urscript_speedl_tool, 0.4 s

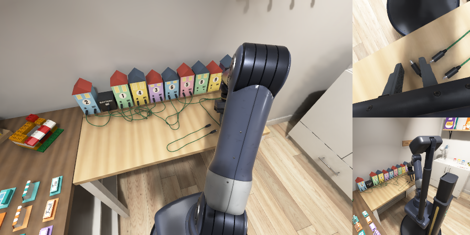R 232 559 458, 3 91 -42, -100 -1 -8, 31. Base. Head -16 48. Camera 601, 0 74 67, 100 0 0

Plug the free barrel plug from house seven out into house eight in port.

speedl(in_tool([-0.032, 0.013, 0.017, 0.32, 0.01, -0.65]), a=5)
rq_move(207)
set_base([0.000, 0.000, 0.000])
set_head([0.00, 0.00])
